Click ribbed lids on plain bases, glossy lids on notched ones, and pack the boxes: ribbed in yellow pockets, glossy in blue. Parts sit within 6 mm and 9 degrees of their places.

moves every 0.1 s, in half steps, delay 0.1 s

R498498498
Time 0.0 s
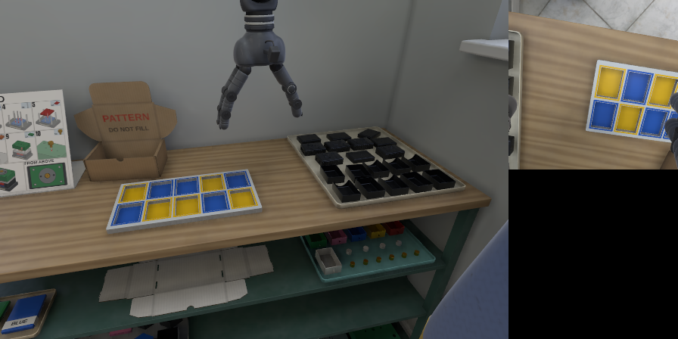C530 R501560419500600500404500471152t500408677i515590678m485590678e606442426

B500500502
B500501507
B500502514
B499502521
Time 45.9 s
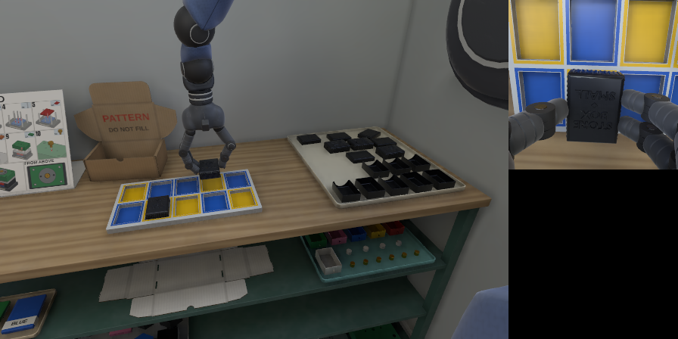C530 R461604439501600499401501484051t500464676i515537678m485537678e529430420

R373504481502496500500
R377506482e428572514
R383506483e434576513
R391508484502498502500e455604530
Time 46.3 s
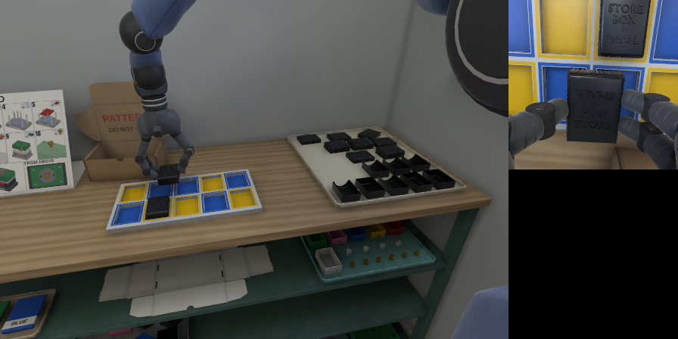C530 R433606435501600500402501482051t500464676i515537678m485537678e513443423

R407506486e466606530
R425504489500498502500e464586517
R453500493e474558509
R483498495
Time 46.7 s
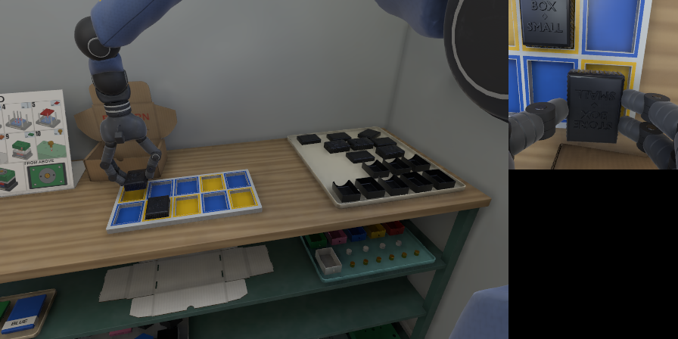C530 R412608433501600499402501481051t500464676i515537678m485537678e504461427

hold
hold
hold
hold
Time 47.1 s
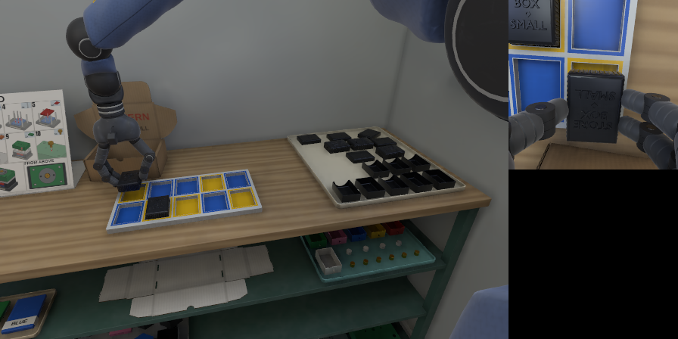C530 R409608432501600500402501480051t500464676i515537678m485537678e504463428

hold
R504496501
hold
hold
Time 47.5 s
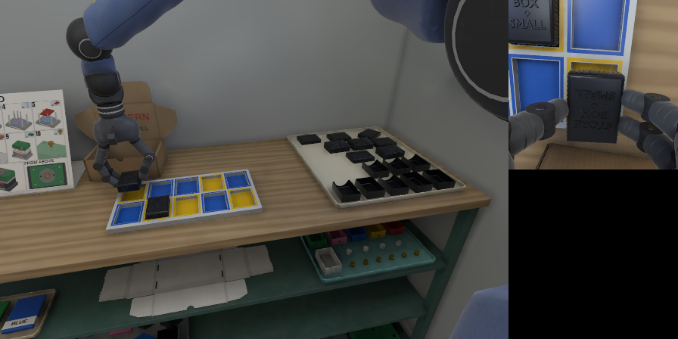C530 R409608432501600500402501480051t500464676i515537678m485537678e504464428

R505510495
R505524493502500502500
R505530495
R504526499
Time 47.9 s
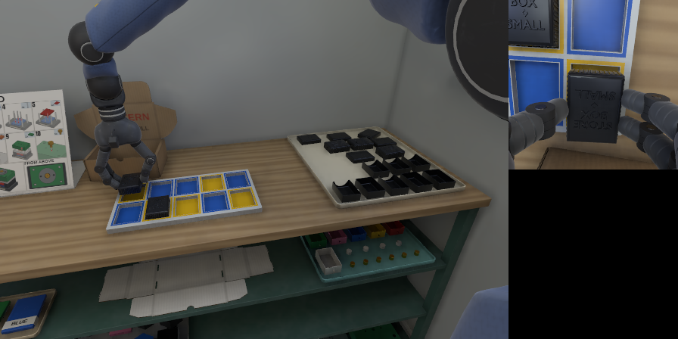C530 R409611432500600500402500480051t500464676i515537678m485537678e504465428

R504518499
R502510498
hold
hold
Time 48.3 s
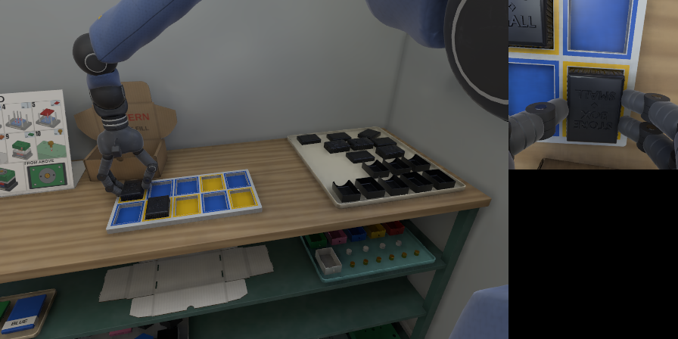C530 R409616432500600500402500480051t500464676i515537678m485537678e503469429

hold
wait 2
R505496497
hold
hold
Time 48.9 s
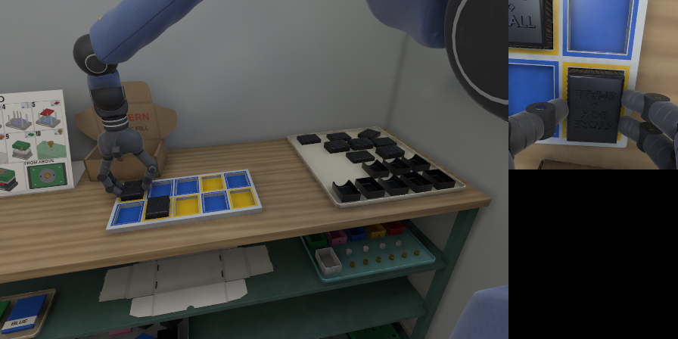C530 R410616432500600500402500480051t500464676i515537678m485537678e503469429

hold
Rt500513497i500489498m500490498
R504496499t500501500i500499500m500499500
Rt500498500i500501500m500501500
R502494498t500498500i500503500m500503500
R502488498t500497500i500504500m500504500
R502482498t500492500i500508500m500508500
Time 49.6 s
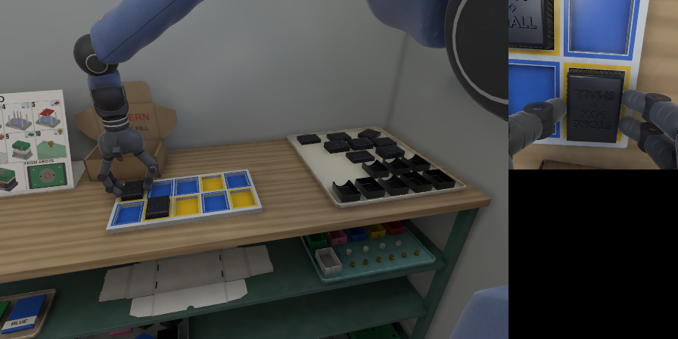C530 R410616432500600500402500480055t500461676i515539678m485539678e503469429

R502470498t500485500i500513500m500513500
R506458499e499478494
R521450506t500492500e504456489
R540448516e517444487
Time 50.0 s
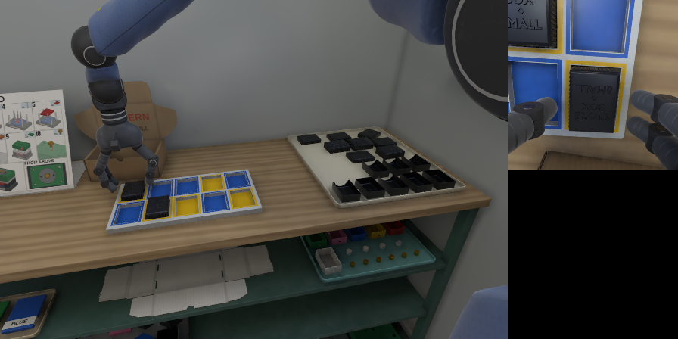C530 R410611432499600500402500480079t500448676i515550678m485550678e504465428

R564456529e524428482
R584464539e534430484
R598472550e548446493
R608482554e555460499
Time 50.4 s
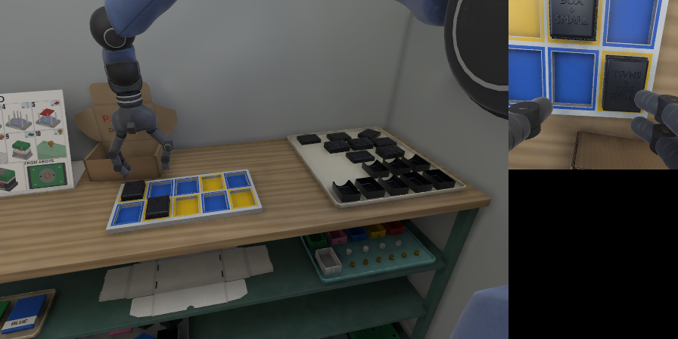C530 R422602438499600501402499480084t500446676i515552678m485552678e512448425

R613488557e555464499
R615490558e551468498
R615494558500498498500e547472497
R615494556e544476496
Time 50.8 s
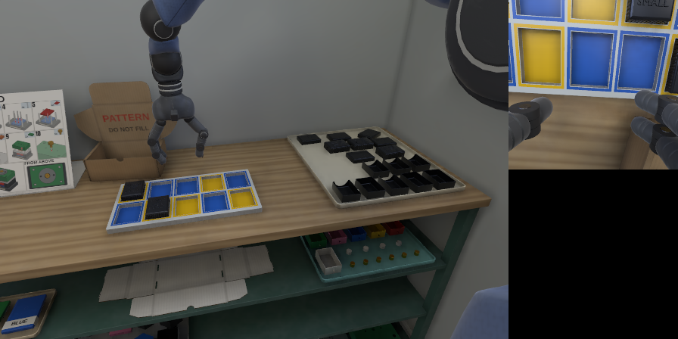C530 R446600451499600500402499480084t500446676i515552678m485552678e526437423

R615494558e542480496
R615496558e539484498
R615498558e537490499
R615498558500498500500e535494501
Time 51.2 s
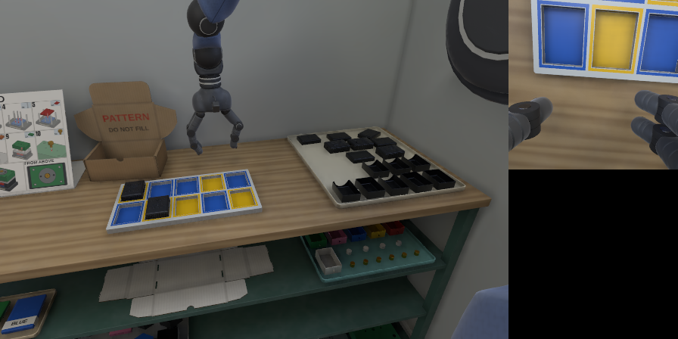C530 R470600463500600500402500479084t500446676i515552678m485552678e537430422

R615500558e532498502
R615500558e530502504
R613502557e527508507
R613502557
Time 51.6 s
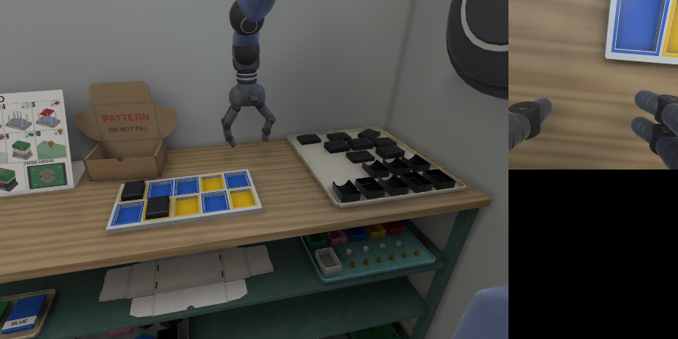C530 R495600476499600500402499478084t500446676i515552678m485552678e546427421

R613502557
R615504556
R613504555
R613504557500498498500
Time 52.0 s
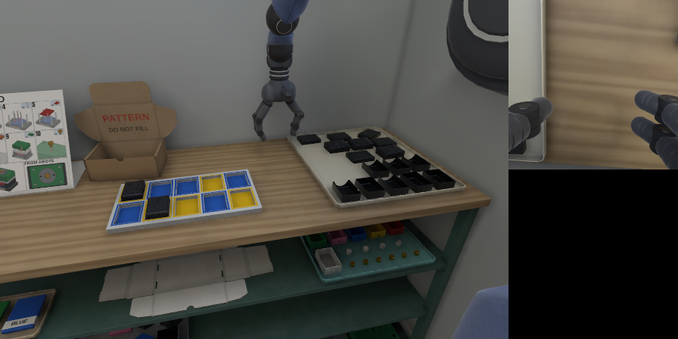C530 R519602489499600500402499478084t500446676i515552678m485552678e553427422

R613504557
R613506557e520538520
R613508557e522542523
R613508557502500500500e526546525
